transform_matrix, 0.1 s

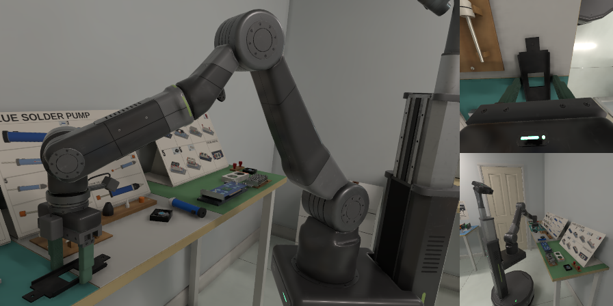R 615 167 14, 0 0 -100, -86 50 0, 68. Base. Camera 382 706 360, -8 -98 -20, -100 6 8
matrix: -0.505 -0.863 -0.002 0.615 -0.863 0.505 0.004 0.167 -0.003 0.004 -1.000 0.014; gripper: 0.068
base: 0.000 0.000 0.000

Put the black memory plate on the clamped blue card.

matrix: -0.505 -0.863 0.005 0.615 -0.863 0.505 0.001 0.167 -0.003 -0.004 -1.000 0.014; gripper: 0.028
